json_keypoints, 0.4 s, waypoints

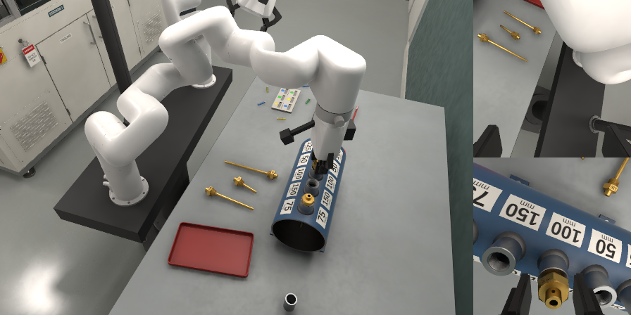R 628 -266 211, 0 0 -100, -32 95 0, 40. L 346 24 372, -22 -56 -80, -88 -24 41, 89. Camera 594 -856 818, -20 65 -73, 95 30 0
{"right": {"points": [627.2, -265.9, 330.8, 637.4, -294.9, 211.0, 617.9, -237.8, 210.7]}, "left": {"points": [371.7, 90.8, 467.7, 297.8, 10.4, 393.8, 393.9, 36.8, 349.6]}}

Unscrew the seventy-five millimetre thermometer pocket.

{"right": {"points": [626.9, -266.0, 330.9, 630.9, -276.8, 211.0, 623.7, -255.9, 210.9]}, "left": {"points": [371.2, 90.7, 467.9, 297.3, 10.3, 394.0, 393.4, 36.7, 349.7]}}
